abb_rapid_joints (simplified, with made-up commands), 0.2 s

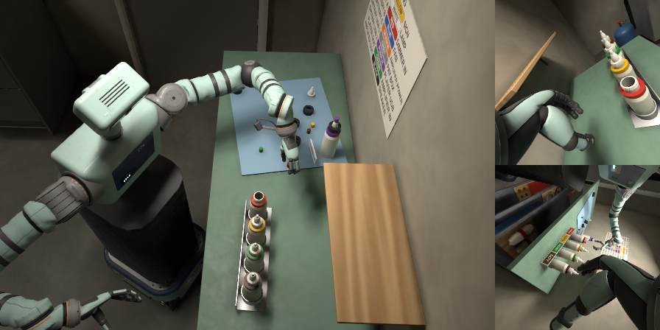R joints -30 78 53 122 146 -59 -95, 406 -377 247, 84 9 -53, -11 99 0, 81, tips 13 -10 103, 18 89 104, 3 90 105. L joints 65 76 -29 107 113 -90 39, 530 257 235, 0 -1 -100, -84 54 -1, 38, tips 12 -14 105, 20 -64 105, 6 -65 105. Torso joints 204. Base. Camera 792 -420 1306, -29 47 -83, 85 53 0
T_ROB_R: MoveAbsJ [-30.2,78.1,52.9,121.9,146.4,-59.0,-94.6], v10, fine, tool0;
T_ROB_R: g_MoveTo 80.6;
T_ROB_R: Set_thumb [12.7,-10.4,103.3];
T_ROB_R: Set_index [17.8,89.0,104.3];
T_ROB_R: Set_middle [3.4,89.7,105.3];
T_ROB_L: MoveAbsJ [64.6,75.9,-28.6,107.2,113.1,-89.9,39.0], v10, fine, tool0;
T_ROB_L: g_MoveTo 37.8;
T_ROB_L: Set_thumb [12.4,-14.2,104.6];
T_ROB_L: Set_index [19.6,-64.1,105.3];
T_ROB_L: Set_middle [5.5,-65.0,105.1];
Set_torso [204.5];
Set_base [0.0,0.0,0.0];

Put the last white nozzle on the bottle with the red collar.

T_ROB_R: MoveAbsJ [-30.2,78.1,52.9,121.9,146.3,-59.0,-94.6], v10, fine, tool0;
T_ROB_R: Set_thumb [12.6,-10.3,103.3];
T_ROB_R: Set_middle [3.4,89.6,105.3];
T_ROB_L: MoveAbsJ [56.3,80.7,-23.8,104.5,116.3,-86.2,27.8], v300, fine, tool0;
T_ROB_L: Set_thumb [12.5,-14.3,104.6];
T_ROB_L: Set_middle [5.5,-64.7,105.5];
